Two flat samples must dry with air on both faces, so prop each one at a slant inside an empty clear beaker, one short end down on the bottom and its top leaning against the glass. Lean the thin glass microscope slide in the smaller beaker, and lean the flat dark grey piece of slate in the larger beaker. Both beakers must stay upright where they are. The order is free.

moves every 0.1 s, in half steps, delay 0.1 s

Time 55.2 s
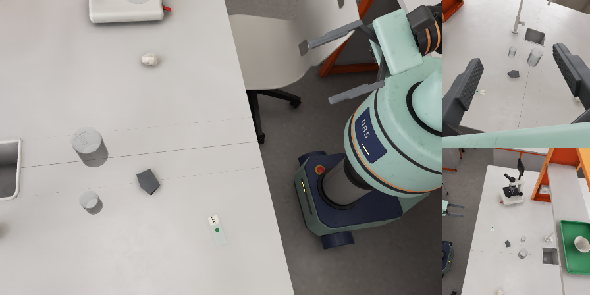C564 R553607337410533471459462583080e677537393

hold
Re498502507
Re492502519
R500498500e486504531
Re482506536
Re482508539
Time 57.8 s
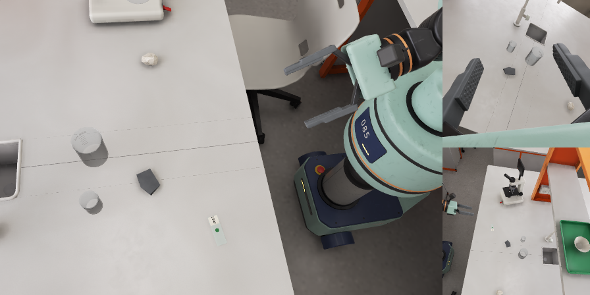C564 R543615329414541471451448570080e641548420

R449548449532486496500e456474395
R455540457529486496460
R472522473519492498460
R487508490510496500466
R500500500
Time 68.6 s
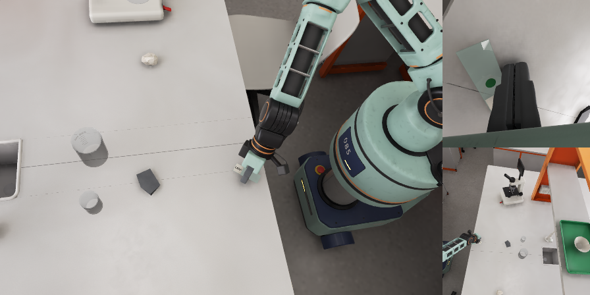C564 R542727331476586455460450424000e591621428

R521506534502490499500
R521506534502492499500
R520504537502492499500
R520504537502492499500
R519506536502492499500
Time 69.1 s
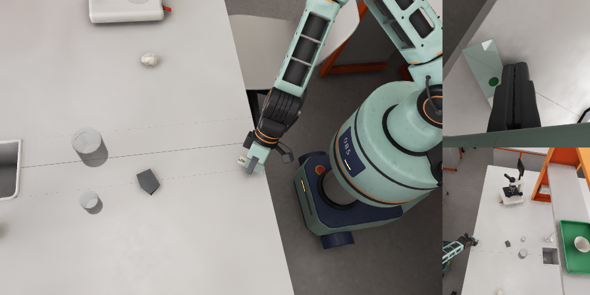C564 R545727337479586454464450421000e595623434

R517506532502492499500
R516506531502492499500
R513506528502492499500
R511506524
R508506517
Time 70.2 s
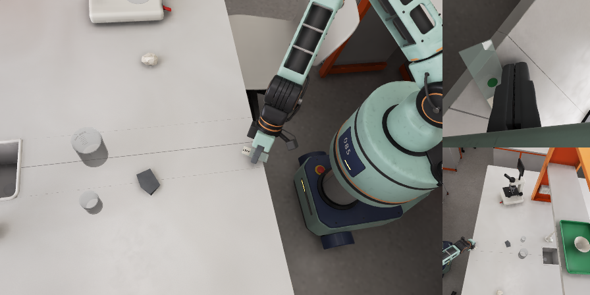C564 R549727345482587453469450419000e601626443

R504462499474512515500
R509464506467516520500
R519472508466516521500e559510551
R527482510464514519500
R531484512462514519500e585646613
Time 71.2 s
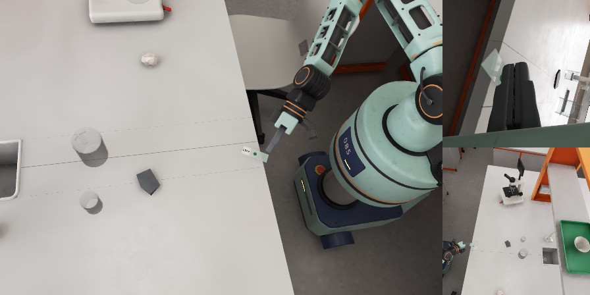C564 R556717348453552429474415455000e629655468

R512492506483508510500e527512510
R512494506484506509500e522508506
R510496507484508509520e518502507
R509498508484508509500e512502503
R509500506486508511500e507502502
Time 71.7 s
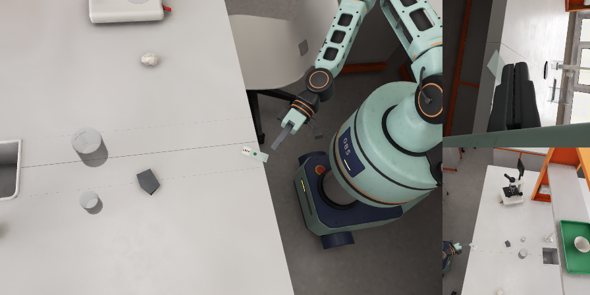C564 R559716350444538426479408468000e636659471

R511502504486508511500e502506499
R508500504486508511500e500506500
R506506505482512513500e490506500
R505516506479518518500e464512489
R505524506475524524500e432516476
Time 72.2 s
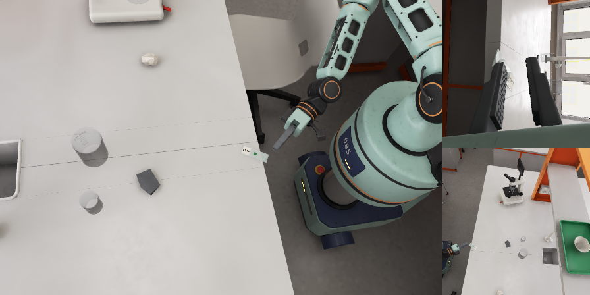C564 R560716351436525427485403480020e636660471

R505530506472526526500e398516461
R505528506475522524500e391512455
R504518505484514515500e421506465
hold
hold
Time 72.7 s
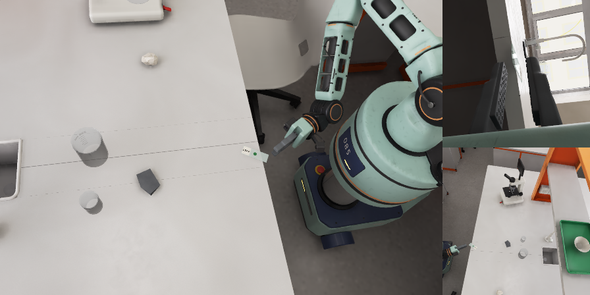C564 R562722353423500436500400500020e617662464

hold
R494500492500502500491e485500494
R486502485e471502484
R480502480e463498480
R478502481e466498481
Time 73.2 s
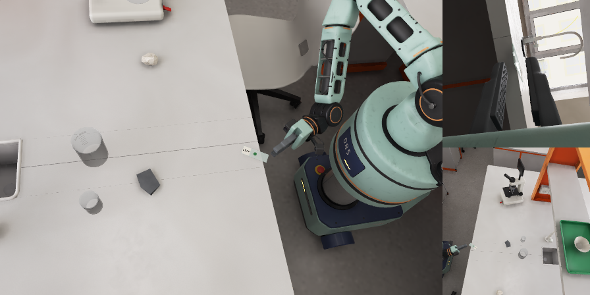C564 R561722352422500437500400500014e615663462

R480502483e469502478
R480500483e472498483
R481500484e475500484
R482502483e474500482
R489500488e484502489
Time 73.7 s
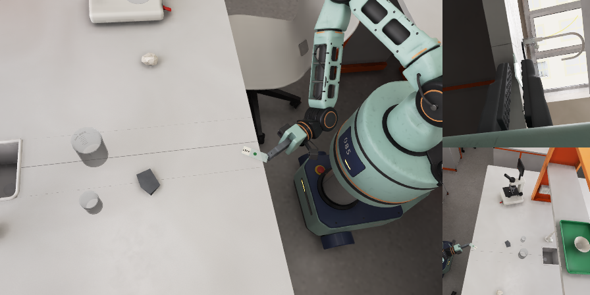C564 R556722348422500437500400500011e608663458

R494500495
hold
R500500500501500502489
hold
hold
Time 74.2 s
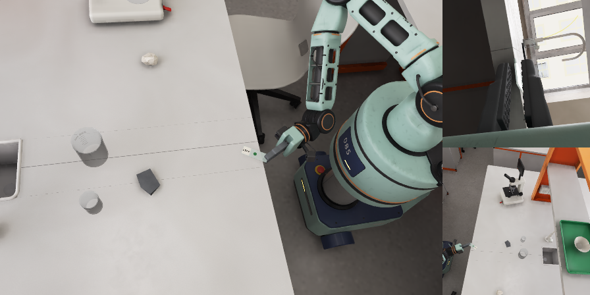C564 R554723346422500437500400500011e606663457

hold
hold
hold
hold
hold
R492472499
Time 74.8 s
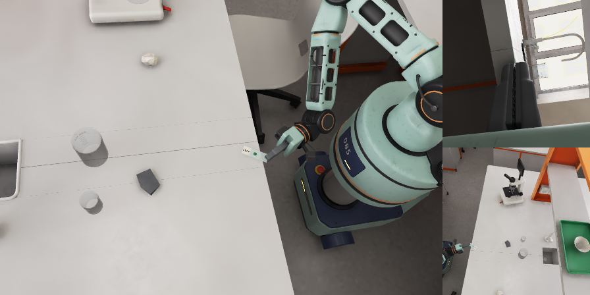C564 R554723346422500437501400500000e606663457

R483446498e499444496
R471428494498502497500e496424491
R462428489495504494500
R441434482488510484500
R424440475480516477500e469456466
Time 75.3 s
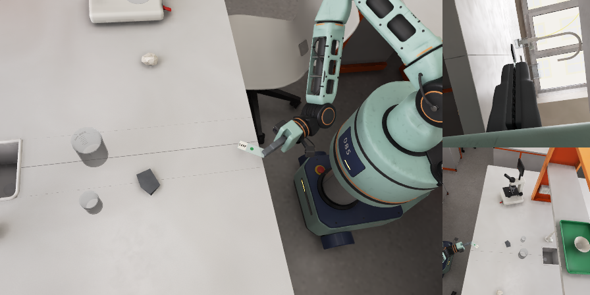C564 R549711345421501438498400501000e606653455

R410448470476520471500e460460460
R406456468474522469500e448448441
R406460468474522469500e446436428
R408462467474522469500e452440433
R408460467474522469500e460452437
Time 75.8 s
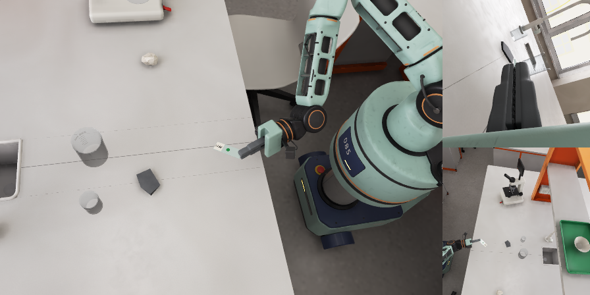C564 R529701339414508450478405521000e597641445

R408462467473522468500
R408464467473522468500
R408466467475522466500
R408468467475520466500e471468442
R407470463473520468500e470468440
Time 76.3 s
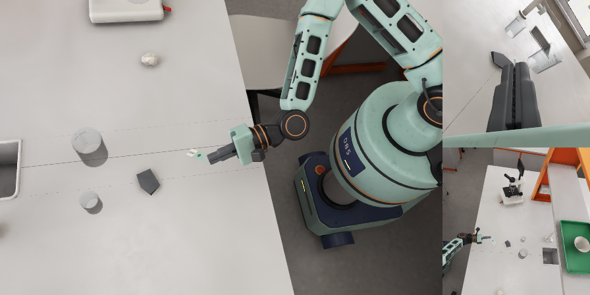C564 R508693331410521461462419544000e589633433

R406476461473518468500
R403480461472516466500
R402484459472514466500
R399490459472514466500
R398496457474512465500
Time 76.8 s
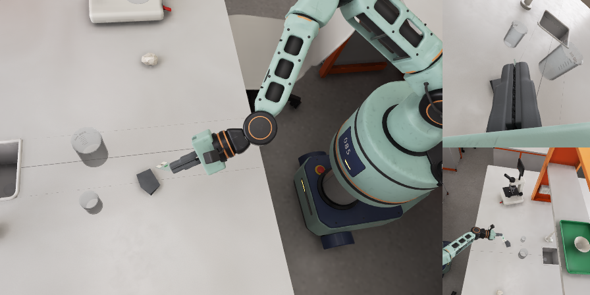C564 R487688323413536466451441564000e582629420

R396502455472510463500
R398502454472508466500
R403502455473508468500
R432500469480506477500
R464496485
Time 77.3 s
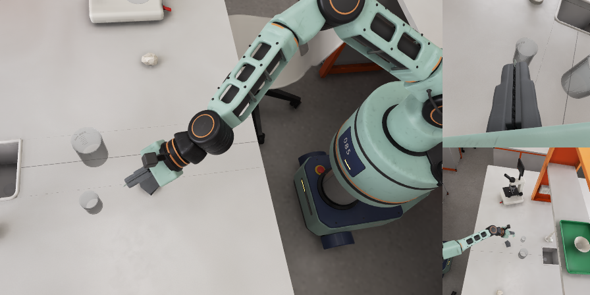C564 R465689313422551463444470578000e575628402

hold
hold
hold
R476502491
R451502482
R431502472501500502500
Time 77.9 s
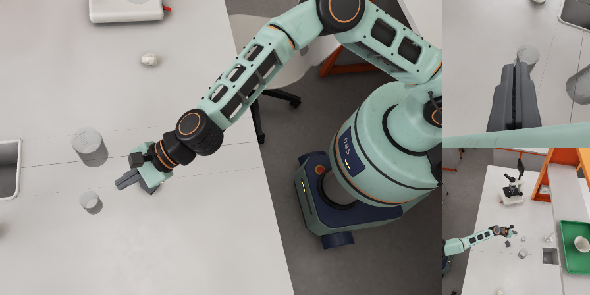C564 R460688311423552463444474579000e572629393

R428502471
R434506475
R442512479
R460522487
R479530496
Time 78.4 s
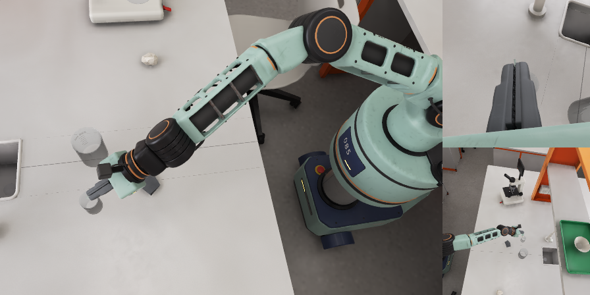C564 R447690306423552463444474579000e568637383

R492542503
R496548508
R494554509e496522495
R494554509e494526495
R495546506
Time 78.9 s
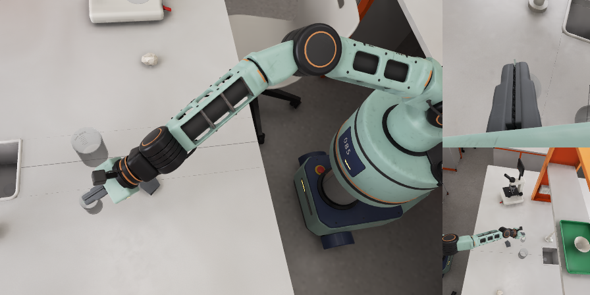C564 R444699306423552463444474579000e566644380

R496536505
R498526504
R500518503
hold
R501504502
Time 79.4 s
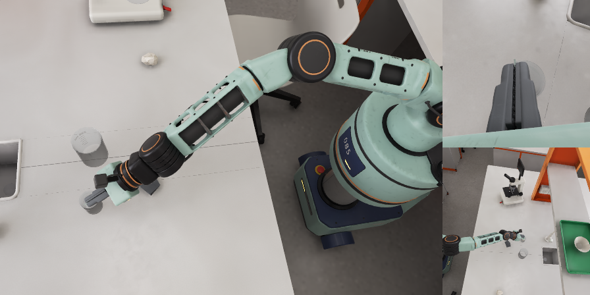C564 R443707307423551463444473579000e565649380

hold
hold
R500500500500500500510
hold
hold
R502492499
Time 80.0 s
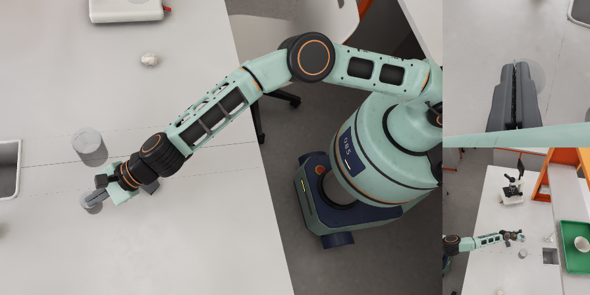C564 R443708307423551463445473579009e565649380

R505482496
R505474496500500500492
R508468497
R511456502504496499500
R519448506510490500500
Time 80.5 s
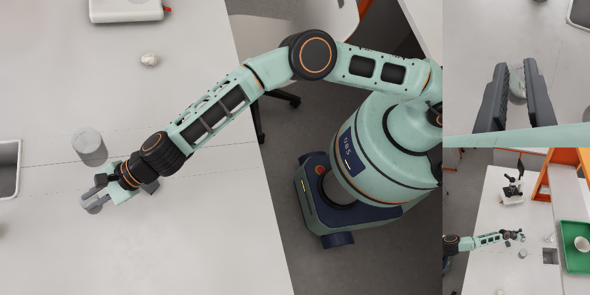C564 R444704307423551463445473579010e565647380

R525456514520482500500
R529476516527476500500
R530494517532472499500
R528502517534470499494
R526506518534470499500
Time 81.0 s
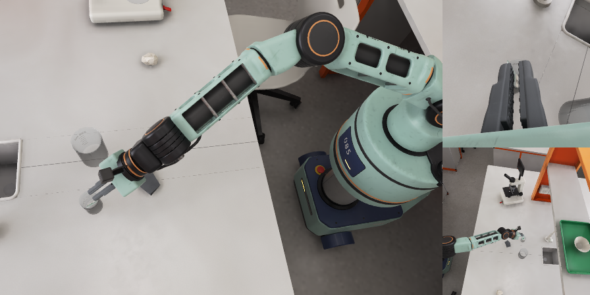C564 R449697309428557461435463566006e567641386

R526510518534470499500
R526512518534468499500
R527512520536468498500
R526512521536470498500
R526512521534470499500e502496506
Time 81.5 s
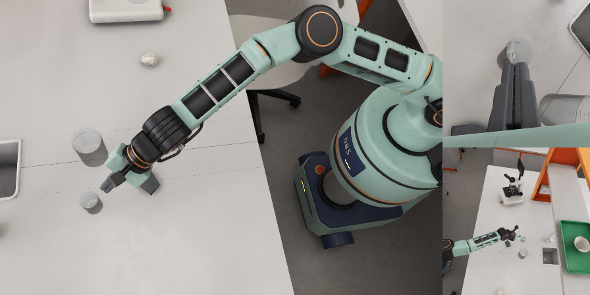C564 R454699313437568462422449538000e567642391

R526516521534470499500e502494503
R527520522534470499500
R527524522534470499500
R528528524534470499500
R526536525536470498500
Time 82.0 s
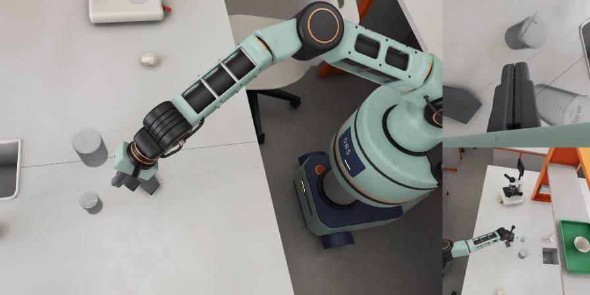C564 R460703318446578468417444505000e568641392

R529546526535470496500
R529556526533470498500
R529560526532472499500
R520542520523480500500
R512520509
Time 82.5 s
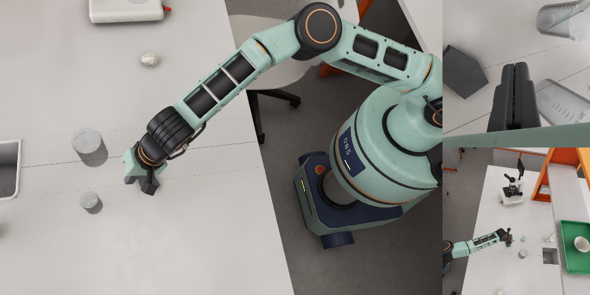C564 R466714323453585478419448472000e568643393

R502504503
Re501492494
hold
hold
hold
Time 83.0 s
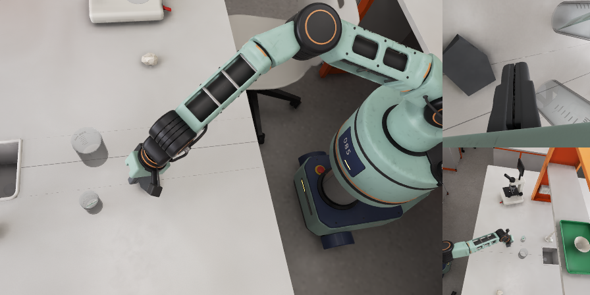C564 R467717324454586480421450466000e568643393

R499524498502500499500
R498546497
R498558497
R503548500
R512528506
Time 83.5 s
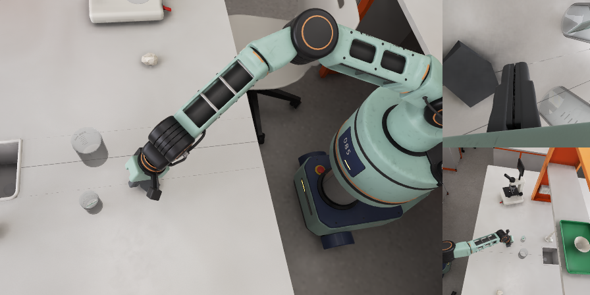C564 R467723324455587481420451465000e567646392

R524512509
R540502517
R555498523
R566498528e525450549
R571498531e526448548
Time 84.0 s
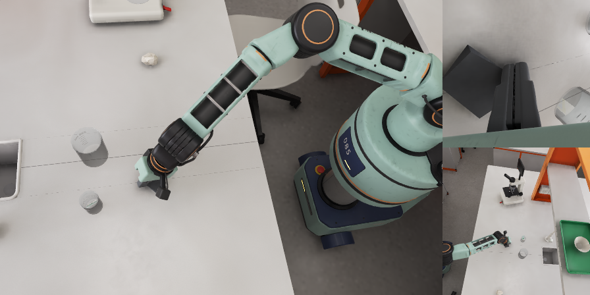C564 R473726326454587481420450465000e568644397

R572498533e529446546
R572500533
R571500531
R573500530
R573498530
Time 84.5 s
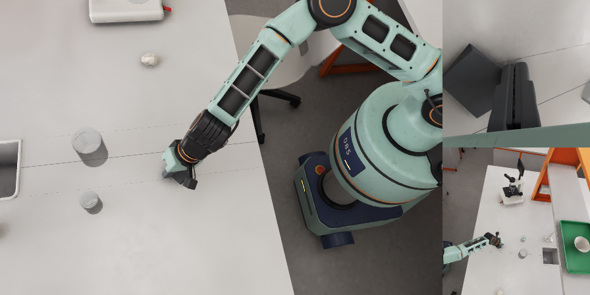C564 R488726333454587481421450466000e575633407

R574498532
R573500530499498498500
R572500529500492500500e535464536
R575500526500482500500
R576498525502470499500
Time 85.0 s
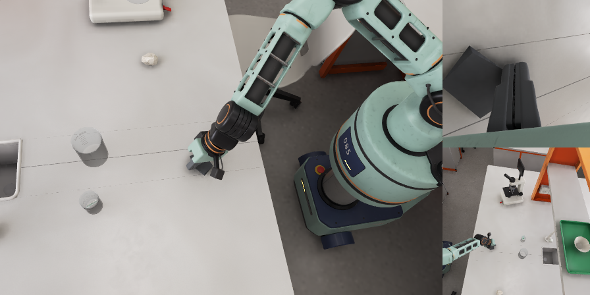C564 R504726340454587480421450465000e582625416

R576500528500464497500
R573498530499460498500
R572500533499460498500
R570500537500460500500
R566500541500462500500
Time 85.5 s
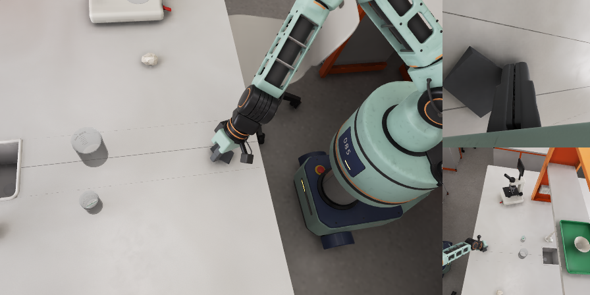C564 R522726347462587468434450444000e593621430

R561498541500462500500
R553500540499468498500
R542500533499474498500
R524500522500484500500
R512500509500492500500
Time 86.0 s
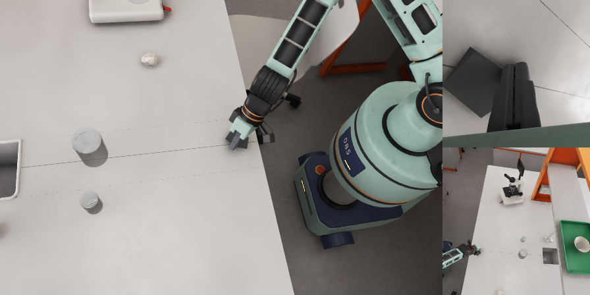C564 R533726355471587460449450430000e602624442

hold
R500500500
hold
hold
R508500507500496500500
R514502515500490500500e516512521
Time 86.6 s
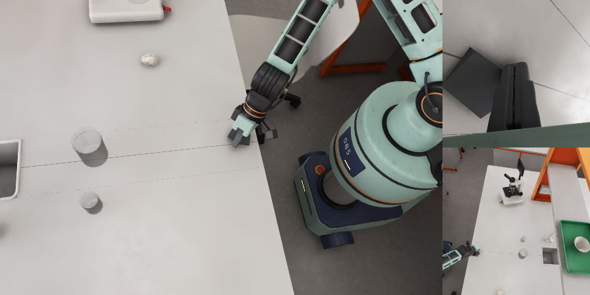C564 R535726356472587459451450428000e603626444

R521502524500486500500e524520532
R523500528500482500500e528526537
R526500531500482500500e533530540
R526500531500482500500e533534540
R524500532500482500500e533532538
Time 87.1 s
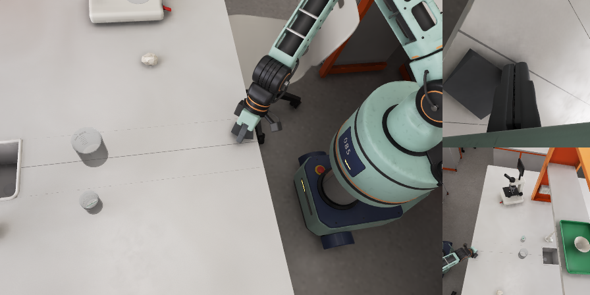C564 R539726361476587456459450424000e608630450

R523498530500482500500e531534534
R521500532500482500500e531528532
R520500530500482500500e527516522
R516500528499484498500e524500515
R514498522499488498500e515494506
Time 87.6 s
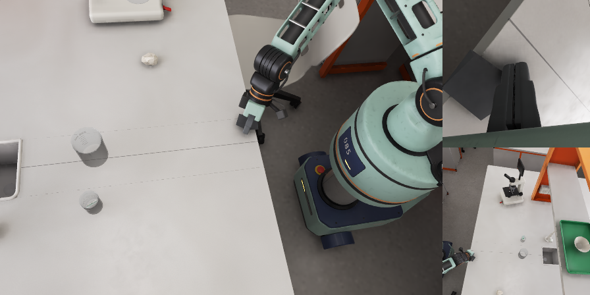C564 R544726367482587453470450419000e615636457

hold
R504500505
hold
hold
hold
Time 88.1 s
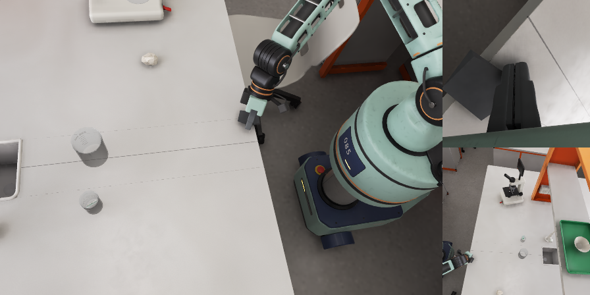C564 R545726370485587452474450418000e617635458

R500490497
R499482496500502503500
R499468496492512509500
R500462500482524513500
R505464506476532518500
R511472512473534520500e568464517
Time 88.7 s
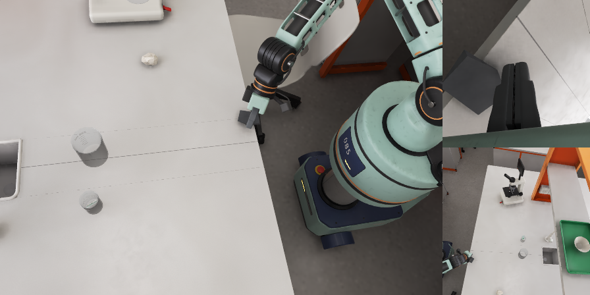C564 R545722370479584450471446421000e621633459

R516480515474534522500e560440500
R519484516474534519500e536400465
R520488510478528517500e497362420
R517488510482522513500e477364402
R513488510484518512500e475400416
